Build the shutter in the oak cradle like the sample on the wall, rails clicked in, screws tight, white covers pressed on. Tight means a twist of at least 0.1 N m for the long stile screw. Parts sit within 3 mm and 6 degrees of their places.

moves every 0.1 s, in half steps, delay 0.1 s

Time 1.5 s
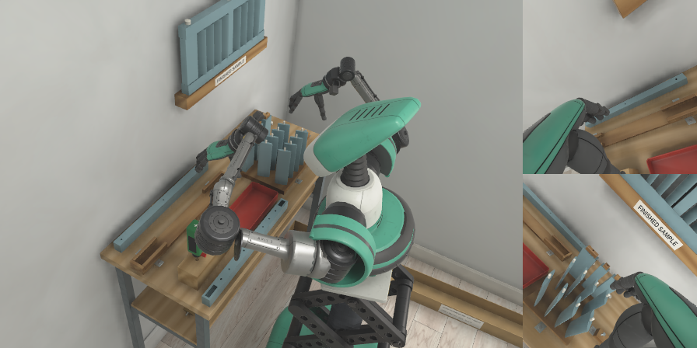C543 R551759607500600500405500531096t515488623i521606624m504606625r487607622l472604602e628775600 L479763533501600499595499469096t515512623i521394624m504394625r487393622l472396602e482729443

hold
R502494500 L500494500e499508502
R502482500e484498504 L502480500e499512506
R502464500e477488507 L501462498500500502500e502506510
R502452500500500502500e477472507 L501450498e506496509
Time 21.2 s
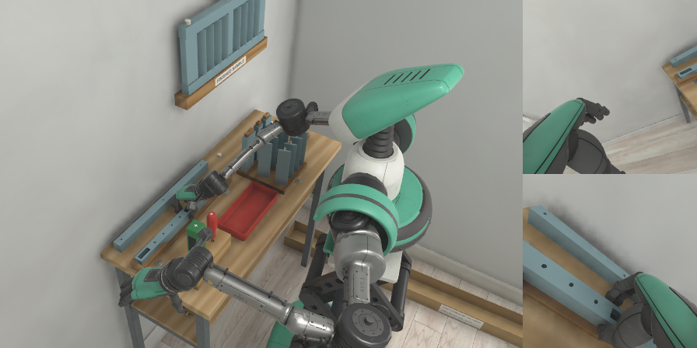C543 R450817535496600501413497549023t515527624i524565625m507564625r490543556l478542551e535741577 L451747406500600501595500469096t515512623i521394624m504394625r487393622l472396602e551708366

Rt500499500i500501500m500501500
Rt500498500
Rt500498500i500501500m500501500
Rt500498500i500502500m500502500
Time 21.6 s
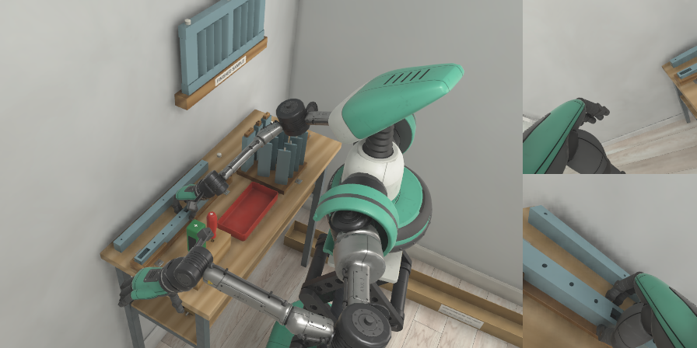C543 R450817535497600501413497549027t515525624i524567625m506566626r490543556l478542551e535741577 L451747406500600501595500469096t515512623i521394624m504394625r487393622l472396602e551708366

Rt500495500i500506500m500507500r500499501l500499501
R500498500t500496500r500497503
R500494500r500498506l500499504
R500476500r500499504
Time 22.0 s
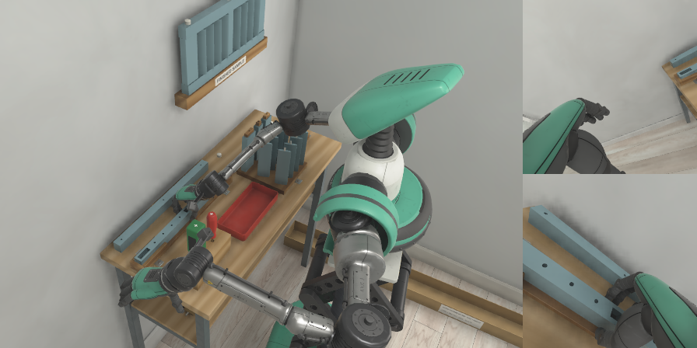C543 R450817535497600501413497548037t515521624i524572625m507573626r490541558l478541552e535741577 L451747406500600501595500469096t515512623i521394624m504394625r487393622l472396602e551708366

R500458502i500501500r500500503l501499506
R499450502502500501500r500500502
R493450506507502504500r500500502l501499504
R477450516515502511500r500500502e488472494
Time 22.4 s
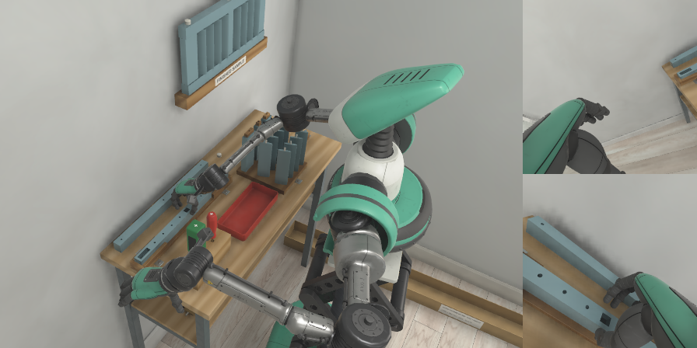C543 R450809535496600502413495548038t515520624i524573625m507573626r490540563l479539558e535738579 L451747406500600501595500469096t515512623i521394624m504394625r487393622l472396602e551708366

R459452528522504515500r500500502l500500501
R449466537526504516500r500500502
R446488541529504518500r500500502
R445516544529504518500
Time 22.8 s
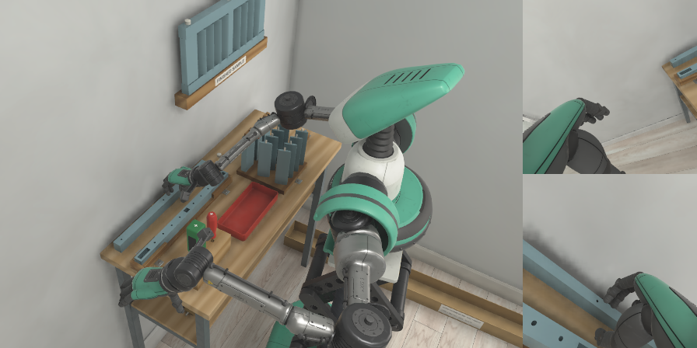C543 R441801542486597518415479549038t515520624i524573625m507573626r490540565l479539559e532734576 L451747406500600501595500469096t515512623i521394624m504394625r487393622l472396602e552708366

R446534541527504518500
R462538530522504515500
R479532515515502511500
R493522506
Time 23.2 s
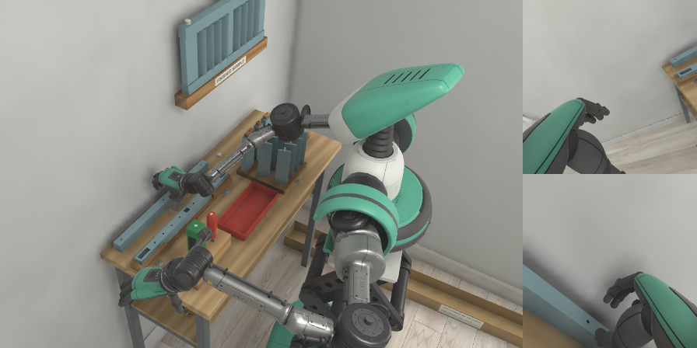C543 R431807550476591535420461546038t515520624i524573625m507573626r490540566l479539560e529739567 L451747406501600501595500469096t515512623i521394624m504394625r487393622l472396602e552708366

R499514502
hold
hold
hold
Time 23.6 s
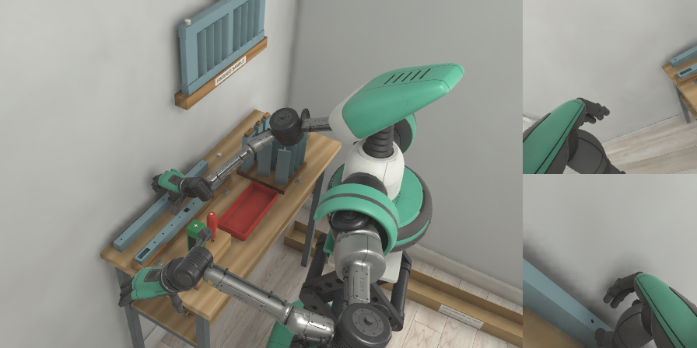C543 R430809550475590536421459545038t515520624i524573625m507573626r490540566l479539560e529741564 L451747406500600501595500469096t515512623i521394624m504394625r487393622l472396602e552708366

R502516501
R502532501502500500500e498512484
R502538501e499516480
R500532500e501516479
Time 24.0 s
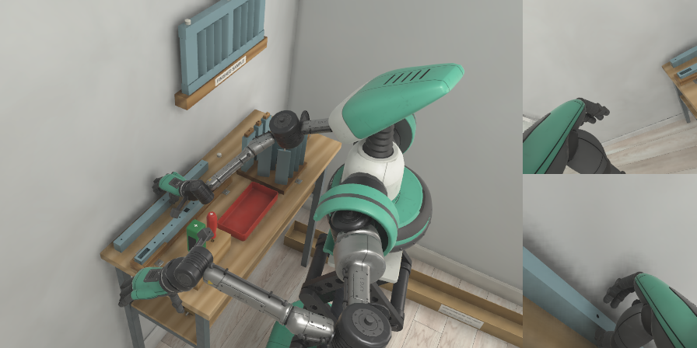C543 R430814551475589537421459545038t515520624i524573625m507573626r490540566l479539560e529743562 L451747406500600501595500469096t515512623i521394624m504394625r487393622l472396602e551708366

R502530500e504516481
R502526500e502516483
R502516500
hold
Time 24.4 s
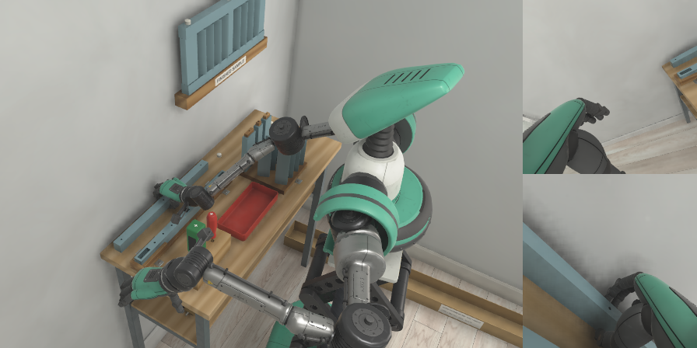C543 R430819551475589537421459545037t515521624i524573625m507573626r490540566l479539560e529746558 L451747406500600501595500469096t515512623i521394624m504394625r487393622l472396602e552708366

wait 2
Rt500504500i500496500m500494499
R499504502
Ri500496500m500494500
R500500500t500498500i500496500m500501500
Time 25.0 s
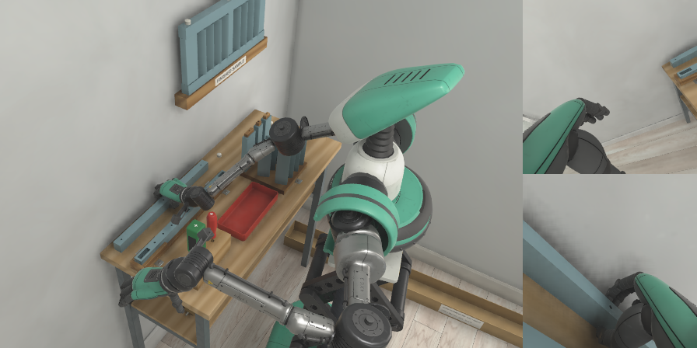C543 R430820551475590537421459545030t515525624i524570625m507570625r490540566l479539560e530747558 L451747406500600501595500469096t515512623i521394624m504394625r487393622l472396602e552708366

Ri500496500
Rt501499500i500501500m500498499
Rt501507499i499498499m500494499r500500499l500500499
Rt502514497i499494498m499491497r500500497l500500497
Rt502518496i499491498m499490497l501500497
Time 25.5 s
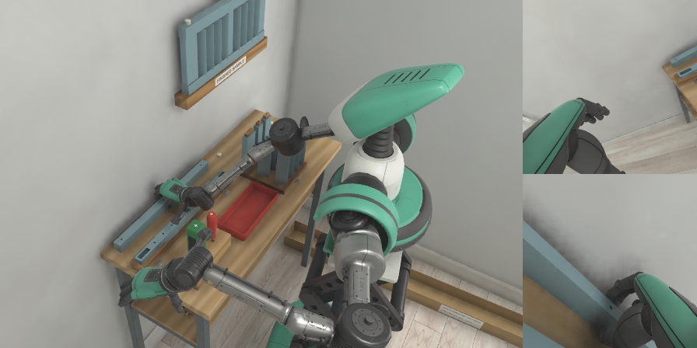C543 R430820551475590537421459545028t515525624i523568625m507569625r490540566l479539559e530747558 L451747406500600501595500469096t515512623i521394624m504394625r487393622l472396602e551708366

Rr500500497
R500496500r500500497l501501498
R500478500r500500497l501500498
R500454500r500500497l500500498
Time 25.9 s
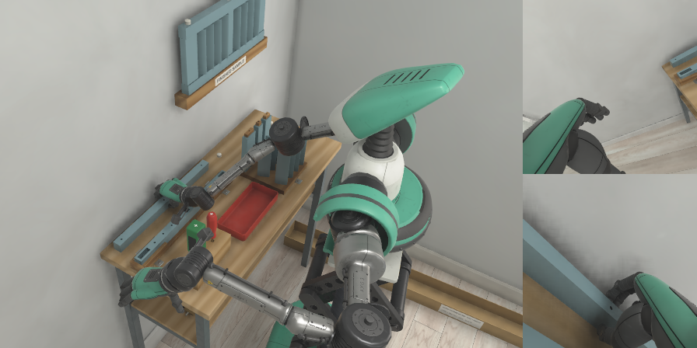C543 R431819551475590537421459545025t515527624i523566625m506567625r490540562l479540555e530746558 L451747406500600501595500469096t515512623i521394624m504394625r487393622l472396602e551708366

R502424500500498502500t501518495i499492498m500491497r500500497l500500498
R505406495498496500500e496444554
R510394491498492499500r500501498l500501498e501436557
R516392488500488498500e507436558
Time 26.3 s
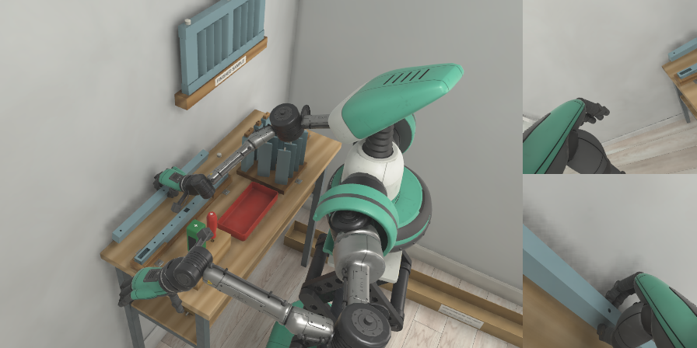C543 R431804550474590536420459544023t515527624i523565625m506566625r491540559l479540553e529739567 L451747406501600501595500469096t515512623i521394624m504394625r487393622l472396602e551708366

R523392482500482498500e514438558
R532400478499478496500r499501499l500501499e518440557
R539402472499472496500e526440560
R546410467499468496500e529448555
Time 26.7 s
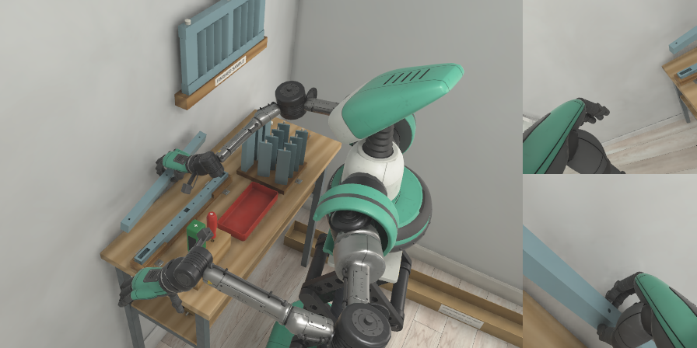C543 R437783546471590532414460532023t515527624i523565625m506566625r490541557l478541551e532726579 L451747406501600501595500469096t515512623i521394624m504394625r487393622l472396602e551708366

R551420463499466494500t500518495r500501499e535454553
R553434463499464494500e536460547
R551446463499464494500e534464539
R549454462499464494500
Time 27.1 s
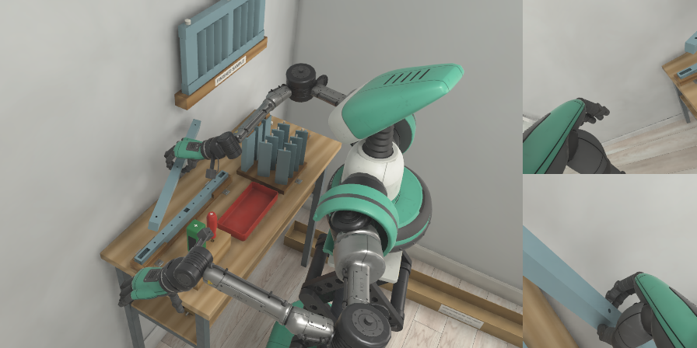C543 R447768539466591524407463510023t514527624i523565625m506566625r490542556l478541551e539716590 L451747406501600501595500469096t515512623i521394624m504394625r487393622l472396602e551709366

R549462464499464494500
R547468464499464494500
R546472467501464496500
R544478467501464496500
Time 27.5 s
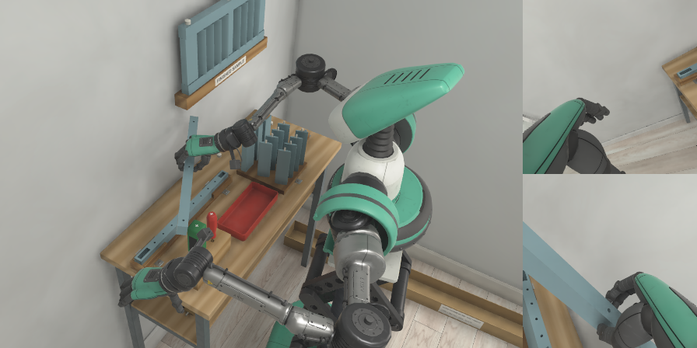C543 R457760531465592515407467486023t516527624i523566625m506565625r490542556l478541551e546712596 L451747406501600501595500469096t515512623i521394624m504394625r487393622l472396602e551708366

R535482475501470496500m500494498r500501499
R526486481499478496500e517486512
R514492491500488498500e510488506
hold
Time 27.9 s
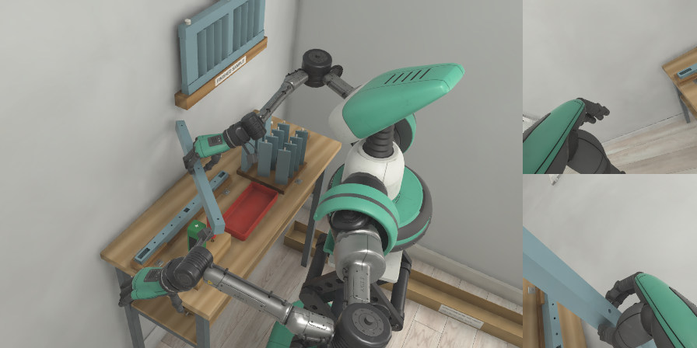C543 R464757526465593508410469468023t514527624i523565625m507566625r490543556l478541551e550709600 L451747406501600501595500469096t515512623i521394624m504394625r487393622l472396602e551708366

hold
R500500500
R501498498
R510494491500492498500
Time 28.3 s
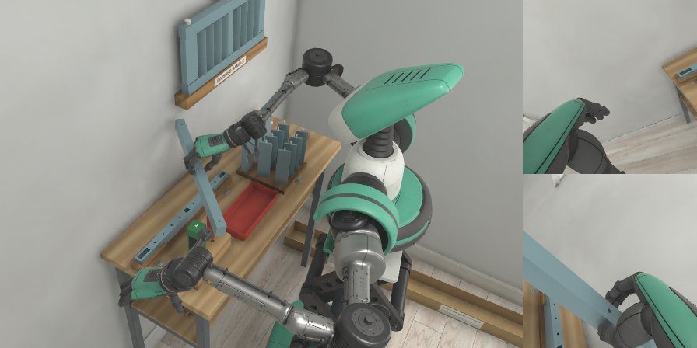C543 R464757526465593508411469467023t514527624i523565625m507566625r490543556l478541551e551708600 L451747406501600501595500469096t515512623i521394624m504394625r487393622l472396602e551708366

R521490485501482498500
R532488478501472498500
R537486475501466498500
R537486473503462495500
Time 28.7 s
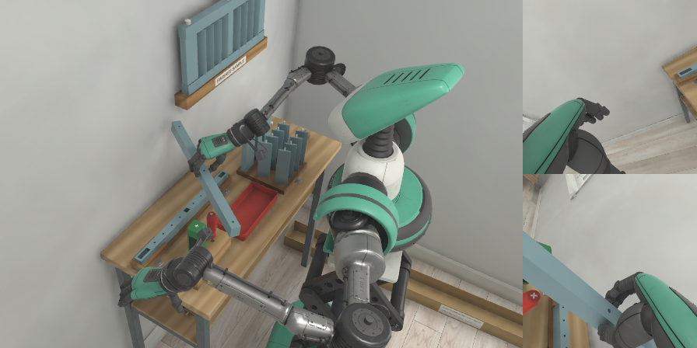C543 R469756522466594504416471454023t514527624i523565625m507566625r490543556l478541551e553707602 L451747406501600501595500469096t515512623i521394624m504394625r487393622l472396602e552708366

R535488473503462495500
R531488476503462495500e513478503
R529490477503462495500e511476502
R528490479503462497500
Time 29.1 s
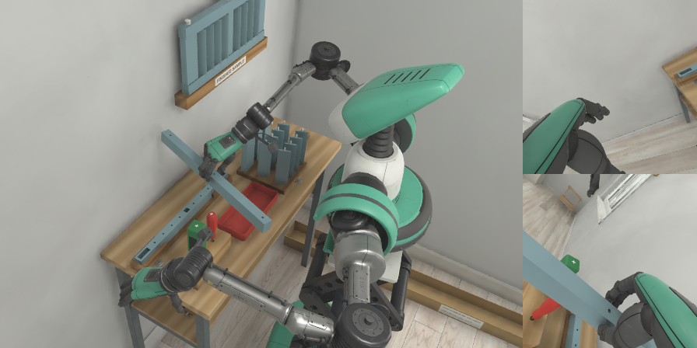C543 R476754516469595497431475432023t514527624i523565625m507566625r490543556l478541551e556704603 L451747406501600501595500469096t515512623i521394624m504394625r487393622l472396602e552708366

R526490480503462497500
R525492482505462497500
R521494483505462497500t502518494i500494498m499492497
R521496483505462497500
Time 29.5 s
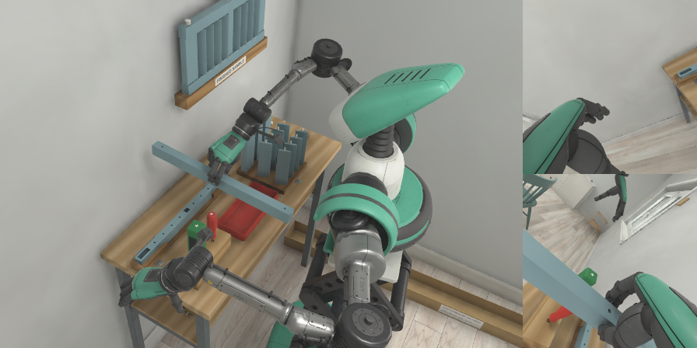C543 R482752512472596492451479415023t514527624i523565625m507566625r490543556l478541551e557701603 L451747406500600501595500469096t515512623i521394624m504394625r487393622l472396602e552708366

R521496485505462497500
R521496485504462499500
R521498485504462499500
R523500484504462499500
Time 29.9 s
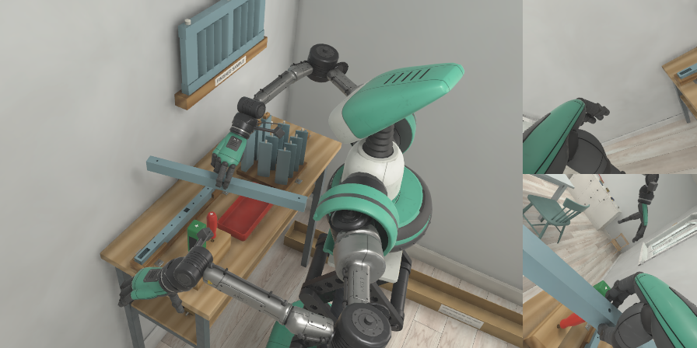C543 R486752508476596488476482405023t514528624i524566625m506566625r490543556l478541551e555706603 L451747406501600501595500469096t515512623i521394624m504394625r487393622l472396602e552708366

R523500484506462499500e481512488
R525500484506462499500e483508490
R529500483506464501500
R535502482506464501500
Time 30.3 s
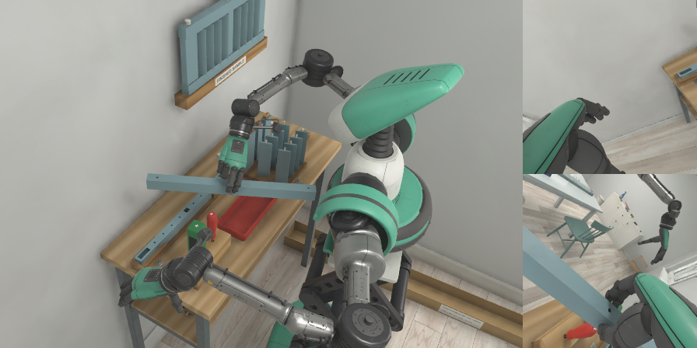C543 R491752505480597486503486401023t514528624i524566625m506566625r490543556l478541551e551709601 L451747406501600501595500469096t515512623i521394624m504394625r487393622l472396602e551708366

R540504478506462501500
R546506477504462501500
R551512474504462499500
R556518475504462501500e485508487
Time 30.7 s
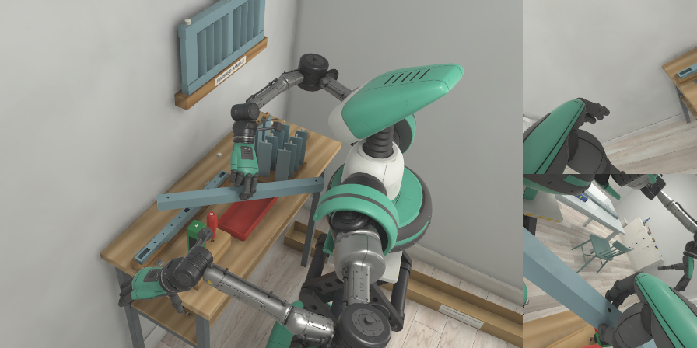C543 R500753501483597484529490405023t514528624i524566625m506566625r490543556l478541551e547712598 L451747406500600501595500469096t515512623i521394624m504394625r487393622l472396602e551709366

R554528477504462501500e484506485
R544544488505464503500
R528558497504466501500
R507580513504468501500
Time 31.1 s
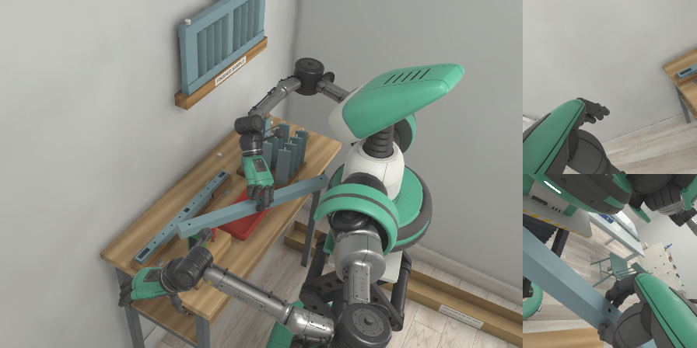C543 R510761497486598484554493416023t514528624i524566625m506566625r490543556l478541551e544714595 L451747405500600501595500469096t515512623i521394624m504394625r487393622l472396602e552708366

R489594523504470501500e486542485
R480602527505472503500e485544481
R477604526505474503500e484546477
R480606521503474503500e486546475
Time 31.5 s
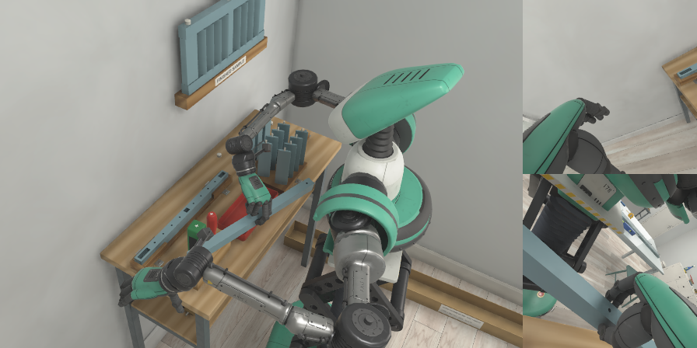C543 R508780501489598483571496429023t514528624i524566625m506566625r490543556l478541551e541723592 L451747406501600501595500469096t515512623i521394624m504394625r487393622l472396602e551708366

R482606519503474503500e485544471
R487606513503474503500e484544467
R490602511503476503500e485544464
R495578505503482503500e489534472
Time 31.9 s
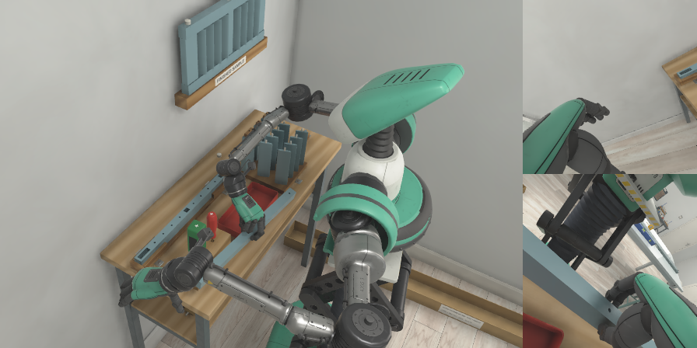C543 R504803504490598482583498444023t514528624i524566625m506566625r490543556l478541551e538733586 L451747406500600501595500469096t515512623i521394624m504394625r487393622l472396602e552708366

R499552504502488501500e493520481
R500530502500492502500
R500514502500496502500
R500506500
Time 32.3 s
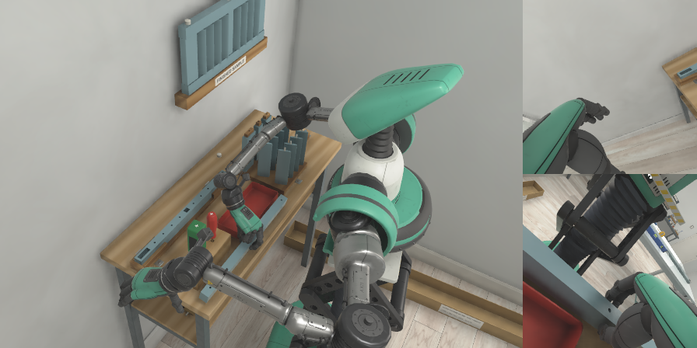C543 R503814505490598482587500451023t514528624i524566625m506566625r490543556l478541551e536739581 L451747406500600501595500469096t515512623i521394624m504394625r487393622l472396602e551709366

R500502500
hold
hold
hold
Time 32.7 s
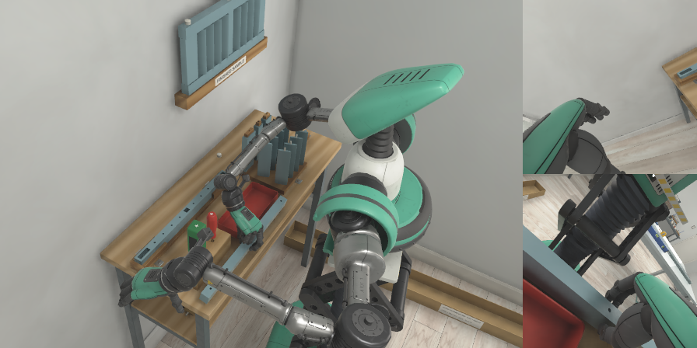C543 R503814505490598483587500451023t514528624i524566625m506566625r490543556l478541551e536739581 L451747406500600501595500469096t515512623i521394624m504394625r487393622l472396602e551709366

hold
hold
hold
hold
R500512500
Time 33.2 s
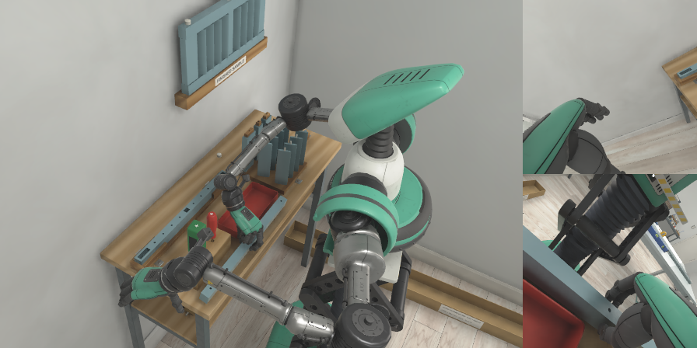C543 R503814505490598483587500451023t514528624i524566625m506566625r490543556l478541551e536739581 L451747406501600501595500469096t515512623i521394624m504394625r487393622l472396602e551709366

R502526500
R502528500
R502520500
R502514501
